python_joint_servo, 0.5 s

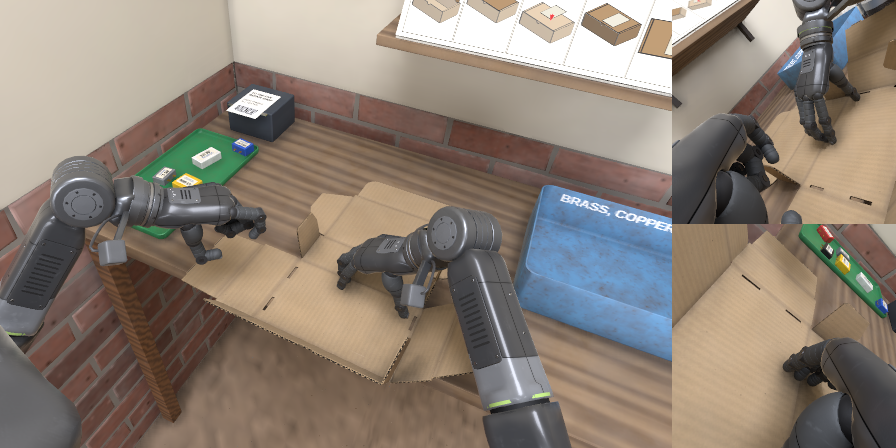R joints 71 20 -44 72 76 -81 -45, 605 -69 15, 7 1 -100, 17 98 2, 96, tips 15 -10 124, 21 102 125, 4 101 124, -13 102 121, -28 101 104. L joints 46 27 -12 114 61 -79 -12, 538 128 106, 27 -30 -92, -60 69 -40, 29, tips 16 -16 107, 16 -77 107, 6 -44 74, -10 -40 66, -22 -39 60. Torso joints 180. Base. Camera 124 -168 614, 69 24 -68, 37 -93 4
right.servo_j([1.242, 0.349, -0.773, 1.249, 1.331, -1.410, -0.793])
right.gripper.move(0.096)
right.move_thumb(0.015, -0.010, 0.124)
right.move_index(0.021, 0.102, 0.125)
right.move_middle(0.004, 0.101, 0.124)
right.move_ring(-0.013, 0.102, 0.121)
right.move_little(-0.028, 0.101, 0.104)
left.servo_j([0.803, 0.469, -0.211, 1.981, 1.066, -1.384, -0.204])
left.gripper.move(0.029)
left.move_thumb(0.016, -0.016, 0.107)
left.move_index(0.016, -0.077, 0.107)
left.move_middle(0.006, -0.044, 0.074)
left.move_ring(-0.010, -0.040, 0.066)
left.move_little(-0.022, -0.039, 0.060)
torso.move(0.180)
base.move(0.000, 0.000, 0.000)

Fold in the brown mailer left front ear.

right.servo_j([1.234, 0.345, -0.784, 1.233, 1.324, -1.408, -0.801])
right.gripper.move(0.093)
right.move_thumb(0.015, -0.007, 0.125)
right.move_index(0.021, 0.101, 0.125)
right.move_middle(0.004, 0.100, 0.126)
right.move_little(-0.028, 0.102, 0.104)
left.servo_j([0.583, 0.501, -0.235, 2.225, 0.889, -1.410, -0.031])
left.move_thumb(0.015, -0.016, 0.107)
left.move_middle(0.006, -0.043, 0.074)
